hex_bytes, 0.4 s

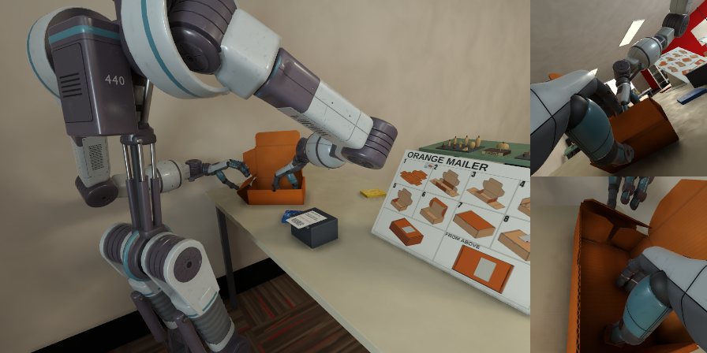R 61 459 1194, 1 100 2, -77 -1 64, 76, tips 23 10 153, 31 107 154, 6 105 154. L -151 387 1234, 74 66 -14, -65 75 14, 66, tips 21 -15 153, 30 -101 154, 6 -101 155. Base. Camera 481, -3 29 96, 100 9 0

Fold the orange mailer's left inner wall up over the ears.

8008008008008008006148008008008008008008008008007FB7BB8647F68037FD7E08007C980080081F80080080D800800800800
